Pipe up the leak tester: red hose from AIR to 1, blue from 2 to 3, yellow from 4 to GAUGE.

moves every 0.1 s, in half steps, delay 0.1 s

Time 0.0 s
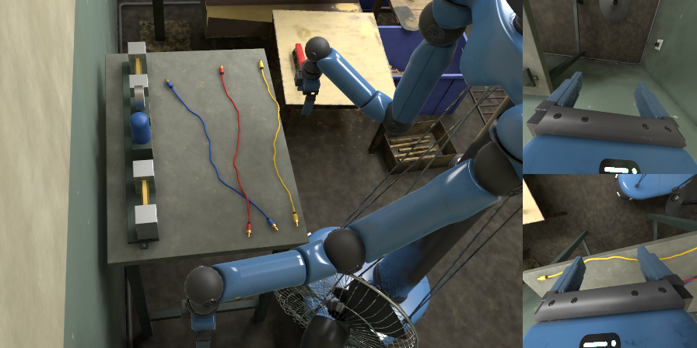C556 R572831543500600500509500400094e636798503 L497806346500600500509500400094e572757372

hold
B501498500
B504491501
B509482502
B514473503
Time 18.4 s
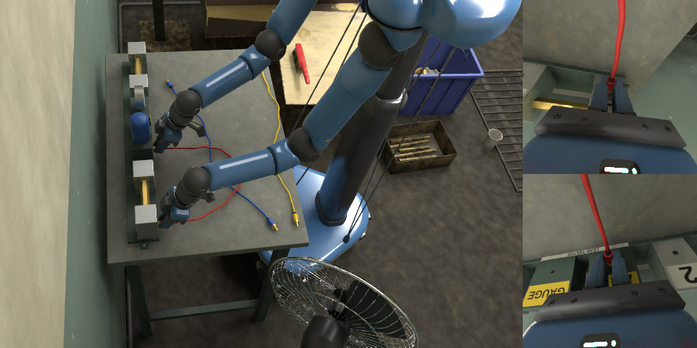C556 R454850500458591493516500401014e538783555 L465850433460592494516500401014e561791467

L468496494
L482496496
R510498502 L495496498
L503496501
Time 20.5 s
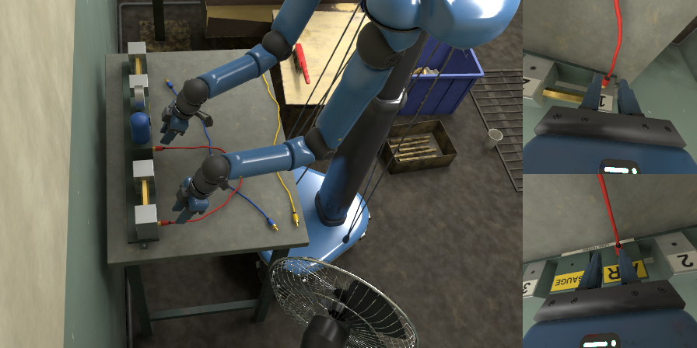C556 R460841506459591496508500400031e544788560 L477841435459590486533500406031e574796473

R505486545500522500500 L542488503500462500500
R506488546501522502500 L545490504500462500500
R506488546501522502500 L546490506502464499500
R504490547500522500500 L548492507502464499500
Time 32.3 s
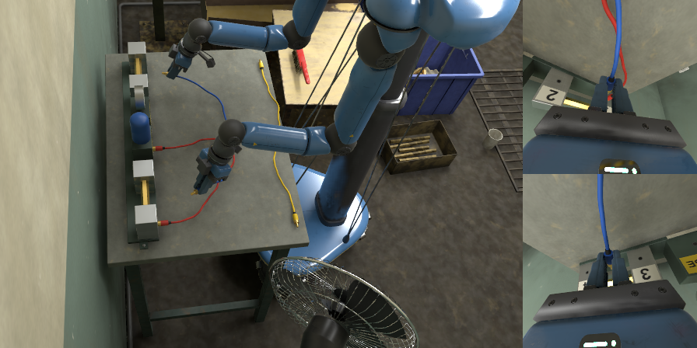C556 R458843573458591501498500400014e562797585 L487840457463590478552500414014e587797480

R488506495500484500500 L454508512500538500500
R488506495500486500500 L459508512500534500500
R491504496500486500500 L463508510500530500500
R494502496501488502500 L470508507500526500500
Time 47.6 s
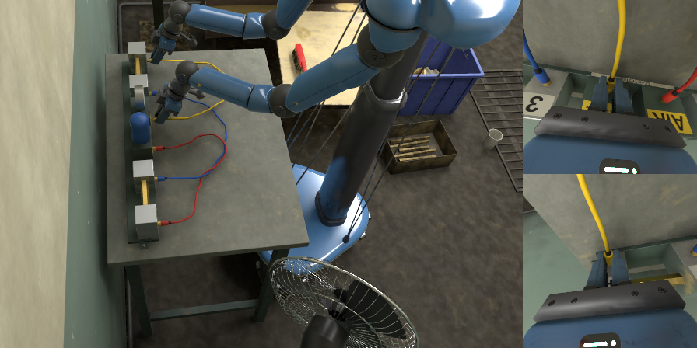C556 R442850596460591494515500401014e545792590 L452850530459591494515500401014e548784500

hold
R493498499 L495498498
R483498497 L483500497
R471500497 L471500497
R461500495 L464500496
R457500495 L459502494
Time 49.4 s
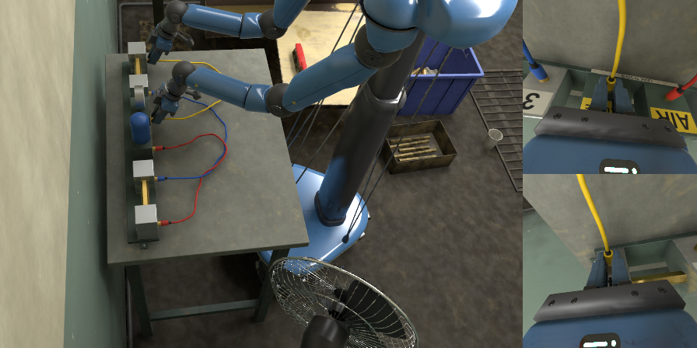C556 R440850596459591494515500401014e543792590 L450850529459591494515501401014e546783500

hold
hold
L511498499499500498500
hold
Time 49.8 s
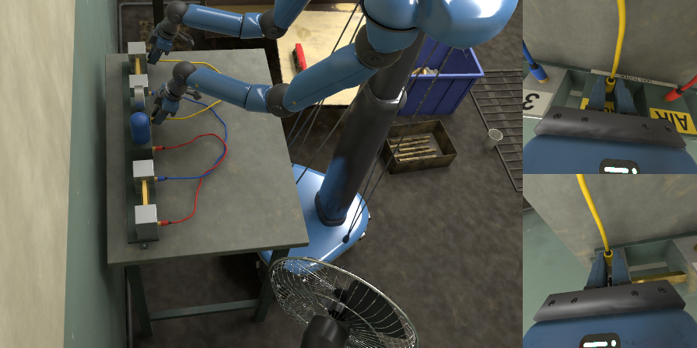C556 R440850596459591494515500401014e544792590 L450850529459591494516500401027e547783500

hold
hold
L498502501
hold
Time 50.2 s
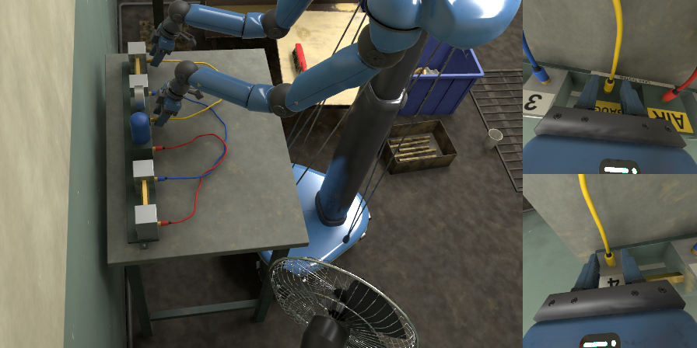C556 R441850596459591494515500401040e544792590 L451850529459591494516500401040e547783500

hold
hold
R503496501 L503496501
R507488501 L507488501
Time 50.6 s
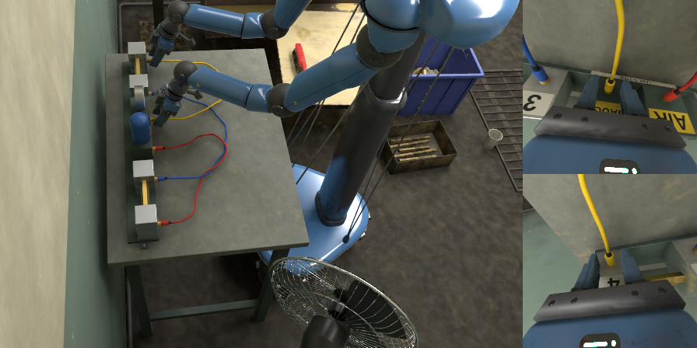C556 R441850596460591494515500401040e544792590 L451850529459591494516500401040e547783500

R514476502 L514474502
R527460504 L527460504
R541444506 L543446505
R556440508 L556440508
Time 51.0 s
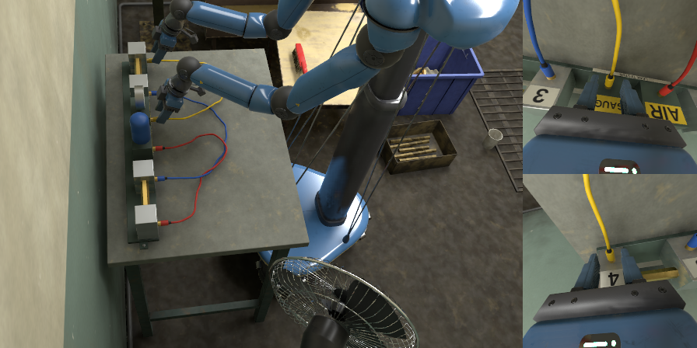C556 R445843597459591494515500401040e550794590 L455843530459591494516500401040e553787499

R563442508 L563442508
R563450508 L564452510
R558460508 L559460510
R551472508 L549470509
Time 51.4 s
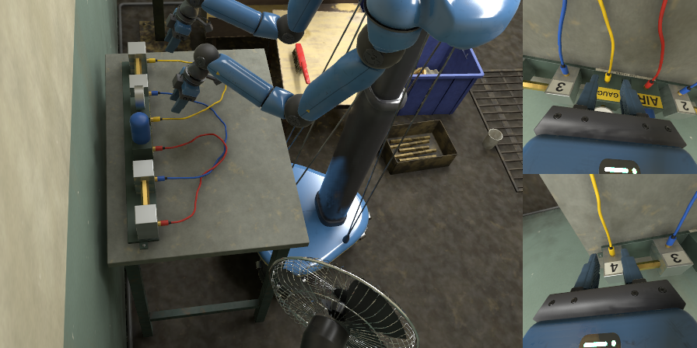C556 R459831599459591494515500401040e560796589 L469831532459591494515501401040e563791497

R539480505 L537480506
R524488503 L524488503
R510496502
hold
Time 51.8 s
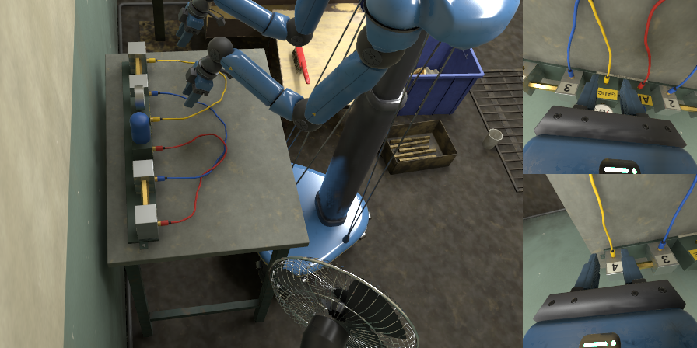C556 R466827600459591494515500401040e565797589 L476827533459591494516500401040e566793496

hold
L500500500
hold
hold
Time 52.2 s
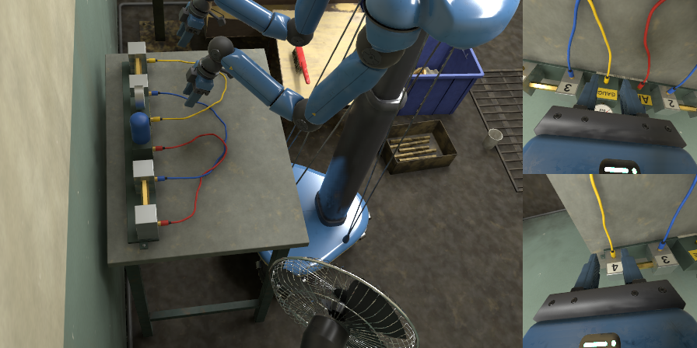C556 R466827600459591494515500401040e565797589 L476827533459591494516500401040e566793496

hold
hold
hold
hold
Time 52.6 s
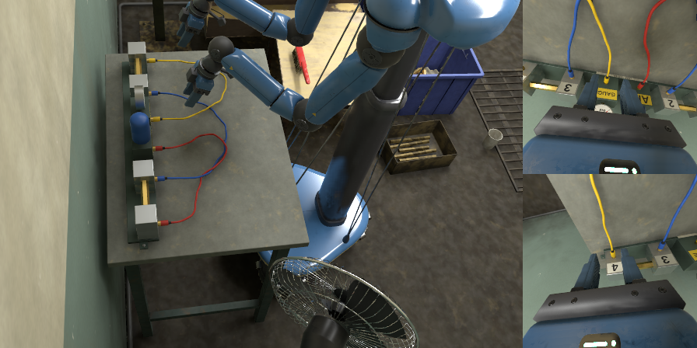C556 R466827600459591494515500401040e565797589 L476827533459591494516500401040e566793496

hold
hold
hold
hold
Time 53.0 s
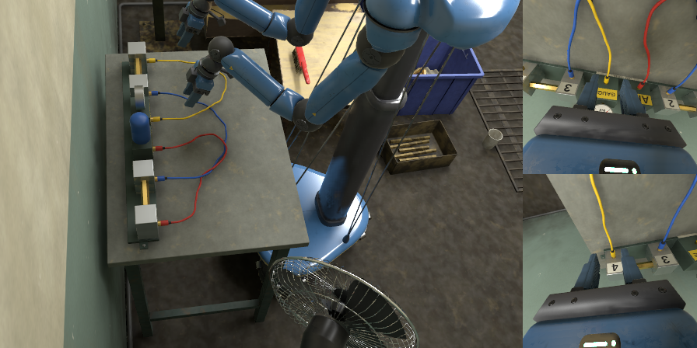C556 R466827600459591494515500401040e565797589 L476827533459591494516500401040e566793496

done
